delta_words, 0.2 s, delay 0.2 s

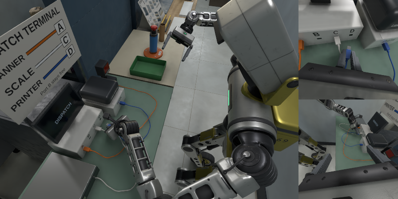R 129 511 711, -46 49 -74, -87 -42 26, 110. L -186 716 401, -55 70 45, 63 0 77, 15. Base. Camera 778, 0 78 62, 100 0 0

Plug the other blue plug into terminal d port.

R right 0 L left 8 up 18 away 16 ccw 12 close 15 B500500500
